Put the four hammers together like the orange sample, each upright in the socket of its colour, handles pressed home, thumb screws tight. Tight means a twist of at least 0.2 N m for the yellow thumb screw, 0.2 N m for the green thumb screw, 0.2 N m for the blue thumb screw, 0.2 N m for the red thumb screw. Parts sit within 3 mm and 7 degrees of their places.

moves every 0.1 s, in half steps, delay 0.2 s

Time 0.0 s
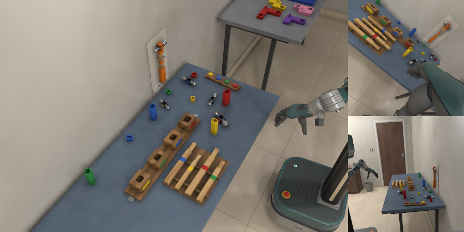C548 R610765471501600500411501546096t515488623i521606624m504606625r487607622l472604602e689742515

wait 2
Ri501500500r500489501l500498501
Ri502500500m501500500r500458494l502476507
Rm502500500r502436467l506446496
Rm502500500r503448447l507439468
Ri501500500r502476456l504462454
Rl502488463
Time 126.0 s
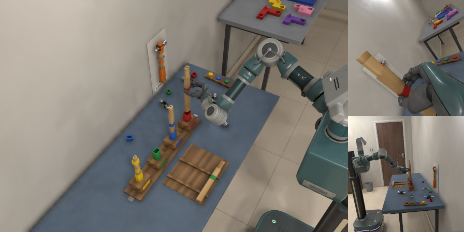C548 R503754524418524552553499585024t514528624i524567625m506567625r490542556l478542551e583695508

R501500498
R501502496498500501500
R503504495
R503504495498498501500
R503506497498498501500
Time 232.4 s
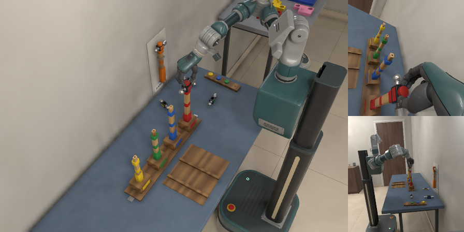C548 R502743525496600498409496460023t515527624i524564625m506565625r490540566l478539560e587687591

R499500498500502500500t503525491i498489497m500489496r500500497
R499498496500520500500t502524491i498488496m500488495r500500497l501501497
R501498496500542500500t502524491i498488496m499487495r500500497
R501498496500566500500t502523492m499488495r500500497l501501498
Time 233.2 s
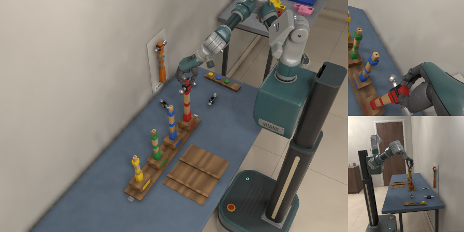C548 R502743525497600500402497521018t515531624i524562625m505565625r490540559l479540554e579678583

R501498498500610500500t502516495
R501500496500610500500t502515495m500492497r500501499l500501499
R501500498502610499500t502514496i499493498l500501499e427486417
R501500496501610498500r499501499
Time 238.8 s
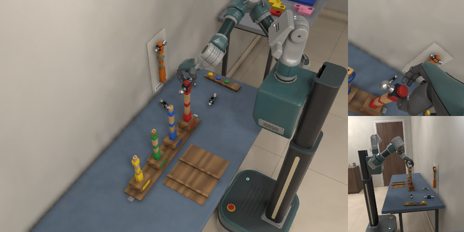C548 R502743524497600502407496537036t515521624i524572625m506572625r490540566l479539559e573674577

R500500500500408500500
R498500499500416500500
R498500499500428500500
R498498499498444501500
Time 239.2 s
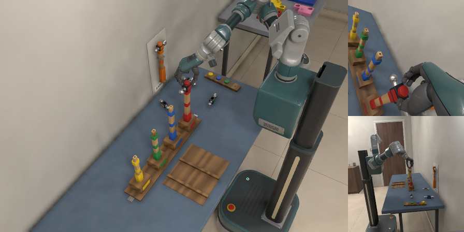C548 R502743525496600500402496479036t515521624i524572625m506572625r490540566l479539559e585684589

R499500498498466501500e507520509
R499500498
hold
hold
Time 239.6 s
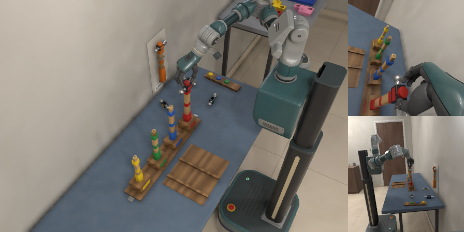C548 R502743525496600498412496453036t515521624i524572625m506572625r490540566l479539559e587688591

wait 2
R501502498
R503502497
hold
R501500498502500499500
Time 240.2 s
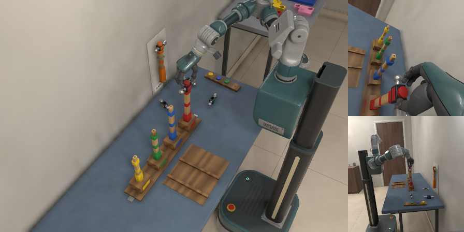C548 R502743525496600498412496453036t515521624i524572625m506572625r490540566l479539559e587688591

hold
hold
Rt500501500i500501500
R499500498t501509499i500497500m500497500r500500499
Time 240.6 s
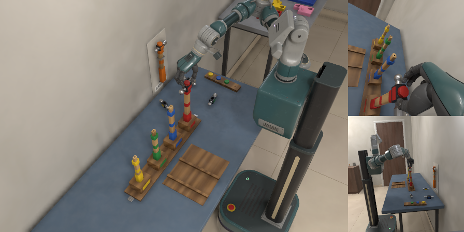C548 R502743525497600498412496453036t515522624i524572625m506572625r490540566l479539559e587688591

Rt500502500i500499500m501499500r500500501
Rt500504500i500494500m501496500r500500501
R501500498t499502500i500496500m500496500
Rt500503500
Rt500503500i500496500m500496500
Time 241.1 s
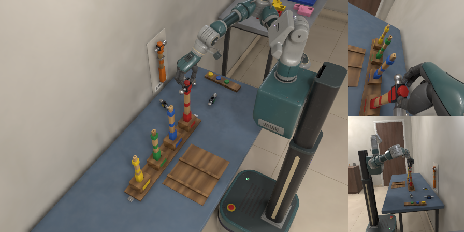C548 R502744525497600498412496453026t515527624i524567625m506568625r490540567l479539559e587688591

Rt500502500i500498500m500498500r500500499
Rt501516495i499493498m500493497r500500498l500501499
Rt503528489i498488496m499488495r500500497l501500497
Rt503528489i498488496m499487495r500500497
R501498496500504500500i498487496m499486495r500500497l501501497
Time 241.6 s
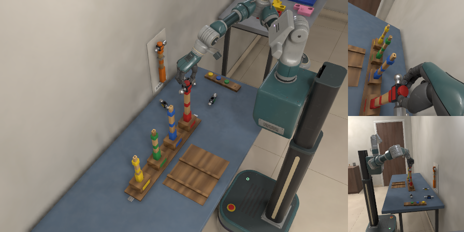C548 R502744525497600498412496453020t515530624i524564625m506565624r490540565l479539559e587688591

R501498496500522500500r500500497l501500497
R501498496500544500500t503524491m500488495r500500497l500500498
R501500496500564500500t502522492i499489497r500500497l500500498e485472483
R501500496500576500500t502520493i499490497m501490496r500500497l500500498
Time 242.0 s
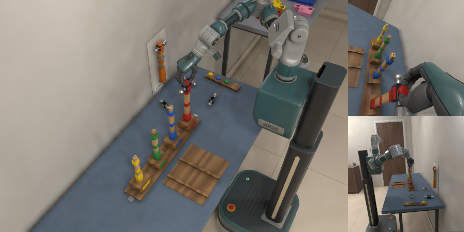C548 R502744525497600499405496468018t515531623i523564625m505564625r490540561l479539555e587685590

R499500496500588500500t502519494i499491498m500491497l500501498
R499500496500600500500t502517495i498492498m500492497r500501498
R501500496500608500500t501516495i498493498r500501498l500501499
R501500496501610502500t501514496i499494498m500493497l500501499e419456419
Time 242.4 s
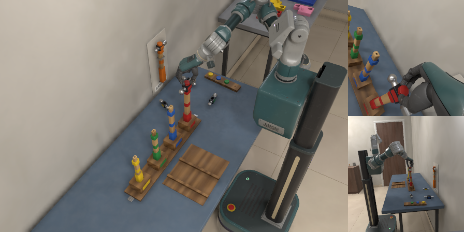C548 R502744525497600501402497519019t515531624i524563625m506565625r490540558l479540552e577677582

R501500496500610500500t501513496m500494498r500501499
R501500498500610500500l500501499
R501500498498610501500r499501499e433492423
R501500496498610501500m500493497r499501499
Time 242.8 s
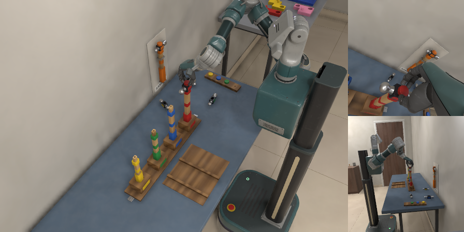C548 R502744525498600503445496583019t515530624i524564625m506565625r490541557l478541551e561671565

R501500496499610498500e451496428
R501500498499610498500e461498436
R501500498500608500500t502515496m500492497r500501500e462528469
R499500498499608502500i499493498e461558502
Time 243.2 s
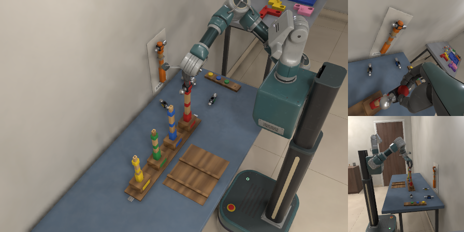C548 R502744525502600504531496595019t515530624i524564625m506565625r490542556l478542551e551670550

R500500500498608501500t502515495
R502500499500608500500
R502500499500608500500e496516509
R502500499498610501500e507506519
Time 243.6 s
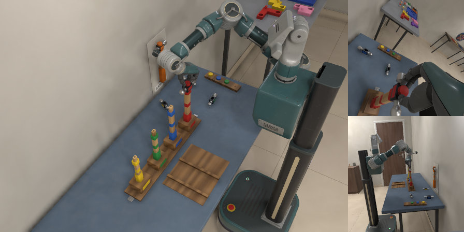C548 R502744525504600502585496553019t515530624i524564625m506565625r490543556l478542551e545679551

R502500499499610502500
R502500499501608502500t503516495
R502500499498608501500
R502500499498610501500
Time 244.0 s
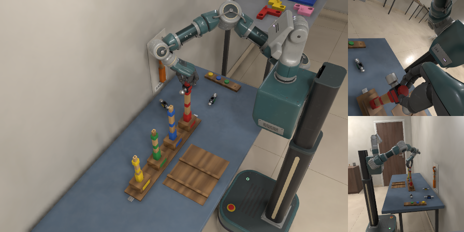C548 R502744525504600499597496476019t515530624i524564625m506565625r490543556l478542551e548680557

R504500499498610501500e565504577
R503498497500608500500
R503498497499608502500
R501498496501608502500
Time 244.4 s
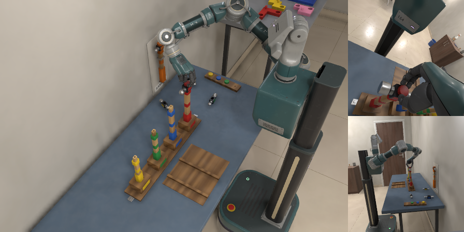C548 R502744525503600497551496414019t515530624i524564625m506565625r490543556l478542551e561679572

R503498495501610502500
R503498495499610502500
R503498495499598502500
R503498495501578502500
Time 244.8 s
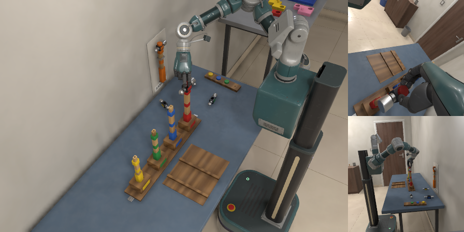C548 R502744525500600496474497403019t515530624i524564625m506565625r490543556l478542551e579669577

R501498496501548502500t501509498i499496499m500495499
R501498496501512502500t500501500i500499500m500499500
R501498498502482501500t500499500i500501500m500501500
R500498500502462499500t500499500i500502500m500502500
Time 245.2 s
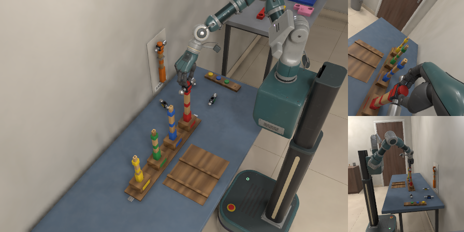C548 R502744525497600496432496426020t515530624i524564625m507565625r490543556l478542551e586659572

R499500498502440499500t500499500i500503500m500503500
R499500498500416500500t500498500i500503500m500503500
R499500498500400500500t500494500i500506500m500505500r500498502l500499501e426568510
R499500496502392499500t499493500r500499504l501498505
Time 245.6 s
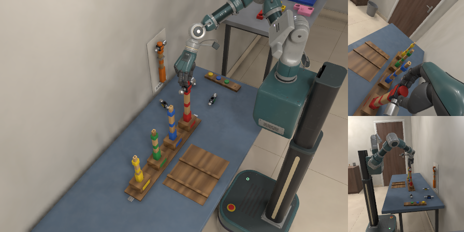C548 R502743525498600497461496408025t516527624i524566625m506568625r490543556l478542551e579670578

R500500494502390499500t500495500r500497505l500499504
R503500495501390498500t500498500r500499506l500499503
R503500497501392498500l501498503
R501500496502392499500r500501503l501498503
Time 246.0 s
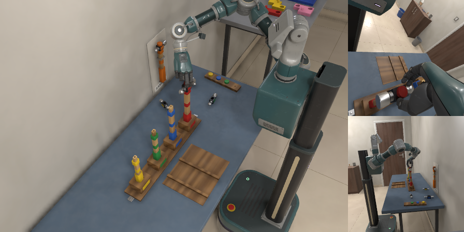C548 R502743525501600496545496411036t515521624i524572625m507572625r490540562l478540555e561680573

R501500496502392499500r500500502e433514431
R501500496504390499500r500500502l500500502
R501500496504390499500
R500500494504392499500l500501501e470486444
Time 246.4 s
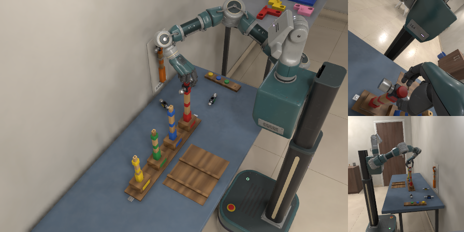C548 R502744525503600497591496459036t515521624i524572625m507572625r490540565l479538558e548684560

R501500496504392499500l500501501e486466448
R503498495504392499500
R503498497502402499500
R501500498502422499500
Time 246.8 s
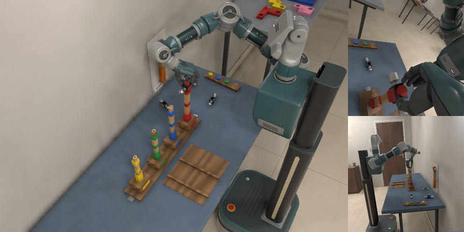C548 R502744525504600501593496536036t515521624i524572625m507572625r490540566l478539559e545679551

R500500500502448499500
R501498498500476500500
hold
R501500498
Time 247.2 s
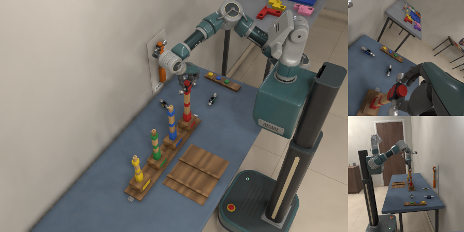C548 R502743525503600503564496576036t515521624i524572625m507572625r490540566l478539560e546677551

hold
Rt500502500i499500500m500499500
R498500499t501509499i499496500m500496499r500500499l501500499
Rt500504500m500496500r500500501l501500500
Rt500508500i500491500m500491500r500500501
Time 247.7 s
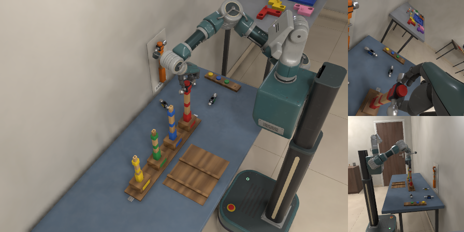C548 R501743525503600503564496577033t515523624i524571625m507571625r490540566l479539559e546677551

Rt500504500i500498500m500498500r500500501
R501500498t501520494i499491497m499491496r500500497l500500498
R499500498500498500500t504534485i498484494m499486493
Rt505539480i497479492m499481491r500500497l500500497
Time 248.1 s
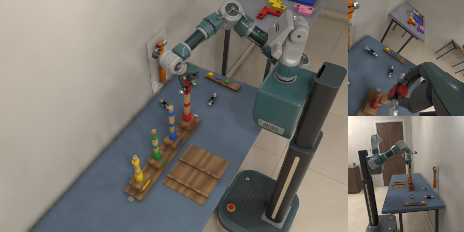C548 R501744525503600503564496577021t515530624i523566625m506566625r490540566l479539559e546677551

R501498498500506500500r500500497l501500497
R502498499500522500500t505538480i497477491m499480491r500500497
R502498499500546500500r500500497l501501498e494506493
R500498500501572502500t505537481r500500497l500500498
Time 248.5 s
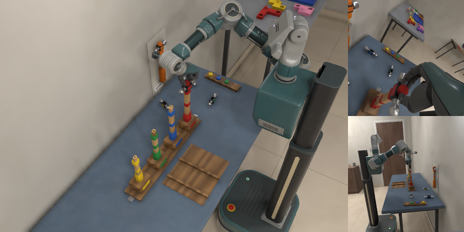C548 R501744525503600502572496570017t515533623i524565625m505564624r490540561l479539555e546678551

R499498498501592502500t505536482i496480492m501482492l500500498
R500500500500598500500t504534483i496481493m501483492r500501497l500500498
R502500501498598501500t504532485i496482494m500484493l500501498
R502498501498598501500t504531486i497483494m499485493
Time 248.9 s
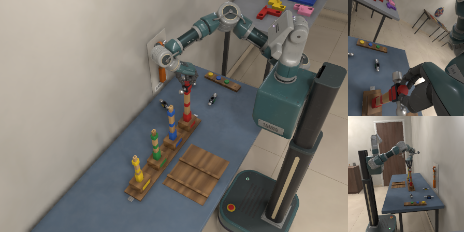C548 R501744525504600501598496520017t515532623i524564625m506564624r490540559l479540553e545681552

R502500499498600501500t504530487m500485494r500501499l500501499e526500542
R502500499500600500500t504529487m501486494l500501499
R504498499500594500500t503528488i497484494r499501499
R504498499498580501500r499501499
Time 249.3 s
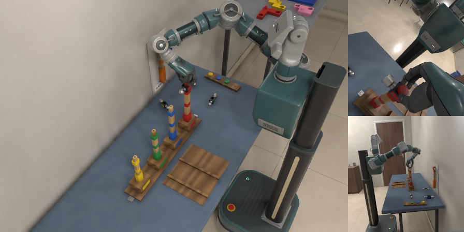C548 R501744525504600498582496443018t515532623i524564625m506564624r490542557l478541551e550681561

R502498499498568501500t504527489i497485495l500501500
R501498498500556500500m499486494r500501499
R501498496501540502500
R501498496501520502500
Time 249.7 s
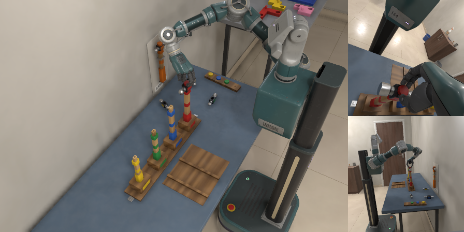C548 R501744526503600496551496414018t513532623i524564625m506565625r490542556l478542551e559679570

Rt508528488
R499498498500502500500
hold
R501500498500510500500
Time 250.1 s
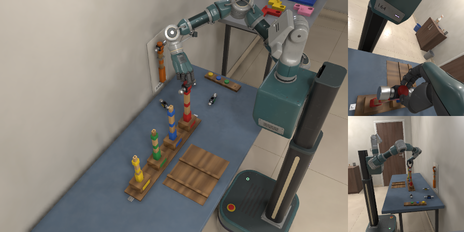C548 R501744526502600496543496410018t512531623i524563625m506565625r490543556l478542551e561678571

R501500498500530500500e521486509
R501498498500548500500
R501498498500554500500
R501498498500556500500t509528488
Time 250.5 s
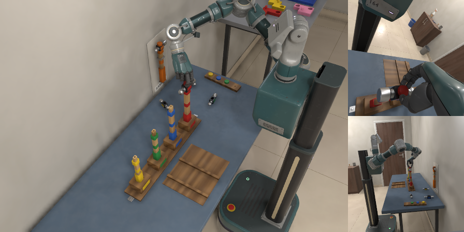C548 R501744526501600496525496403018t512532623i524563625m506565625r490543556l478542551e566675573

R501498498501556502500
R499498498501546502500
R499498498499524502500t512528488
R499498498500508500500
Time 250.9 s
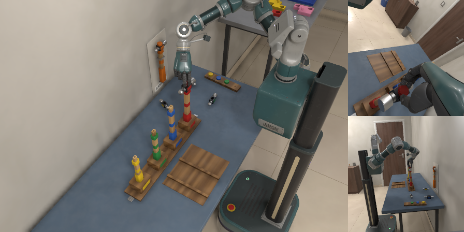C548 R502744526500600496488496401018t511532623i524563625m506566625r490543556l478542551e574671576

R499498496500502500500
R499498496
Rt514528489
hold
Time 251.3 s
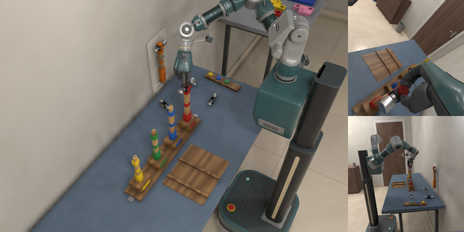C548 R502744526500600496485496401018t511532623i524563625m506566625r490543556l478542551e575671576

R499498498500490500500
R499498498502464499500
R499500496502444499500t508516495i498492498m500491497
R499500496500442500500t499502500i500499500m500499500
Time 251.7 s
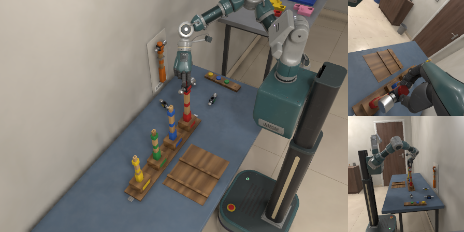C548 R501744526500600496497496400018t514531624i524563625m506565625r490543556l478542551e572673576

R501498496500454500500t495500499i500500499m500502500
R501498498500474500500t494499499i500500499m500503500
R501490498502490499500t496499499i500501499m500504500
R501474498t499499500i500502500m500504500
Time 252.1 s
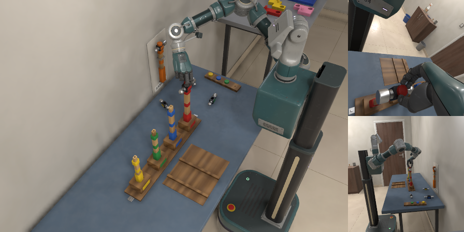C548 R501743526501600496530496405022t513529624i524566625m506566625r490543556l478542551e565677573

R504460501500488500500t501493500i500506500m500506500r500499502l500499501e496486487
R510454507500460500500t502493500r500499504l501498503
R515458517502438499500t502494500m500502500l501498506
R519466524502428499500t502498501i499501501r500499506l500499504
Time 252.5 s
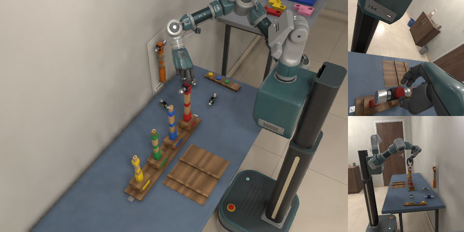C548 R502736527501600496542496409033t512524624i524571625m506572625r490542558l478541552e564675571

R523478531502424499500
R524488535502422499500r500499505l500500502
R523496537502422499500t501500500r500499503e484504486
R518504536500424500500r500500502e489502491
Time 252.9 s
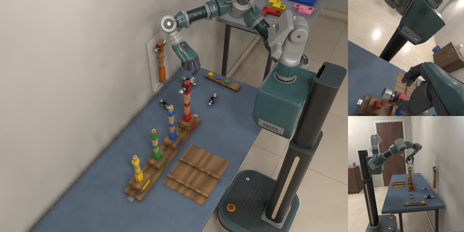C548 R506731533502600498583497444036t514522624i524572626m506572625r490541564l478540556e559676567

R516510537498424501500r500500501l500500501e495492489
R514516536496424501500e501478483
R512518534496424499500l501500501e503476482
R507520533496422499500e504488493
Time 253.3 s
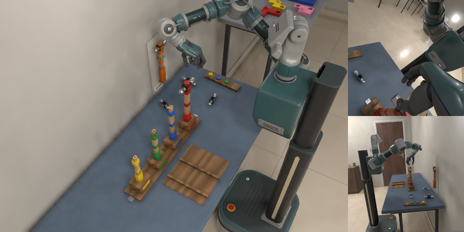C548 R510733543502600496600498503036t515522624i523572626m506572625r490540566l478540558e559674565

R505524532493422498500e505500505
R502524531493424498500l500499501
R502524529495424495500e509498510
R501526527496424495500e513484501
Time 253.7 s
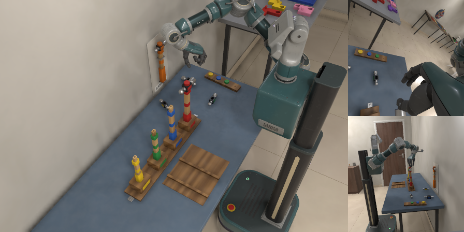C548 R511738549506600493587498550036t515521624i523572626m506572625r490540566l479540559e560672566

R498526523496424495500e516472491
R498528523496424495500e518480499
R496526524498424494500e520494513
R494528524498426492500e521506523
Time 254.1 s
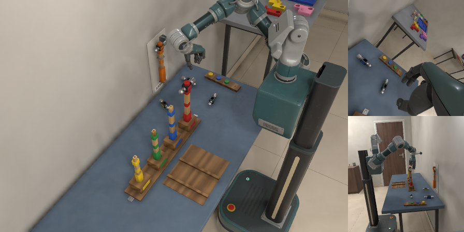C548 R511744555513599495547498588036t515521624i523572626m506572625r490540566l478539560e564668565

R493530521500426492500e523512529
R493530519500424492500e525520537
R492530517502424491500e527522538
R490532517502426493500e531518535
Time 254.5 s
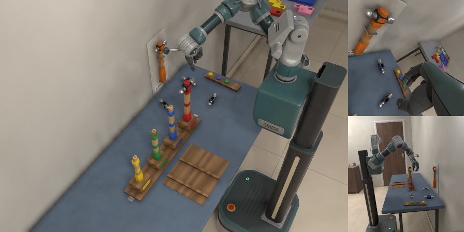C548 R510750561520598503493498600036t515521624i523572626m506572625r490540566l478539560e569670571

R490532515504426493500
R489532513504424493500
R487532512507424494500
R485534513507424494500
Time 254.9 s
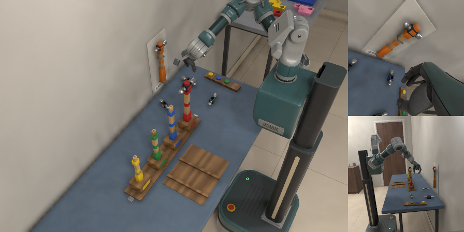C548 R507757565520597516442499581036t515521624i523572626m506572625r490540566l478539560e575674579

R484534511507426496500e541544545
R484536509507426496500e544554548
R481534507508424498500e543554542
R476534504510424497500e542556538
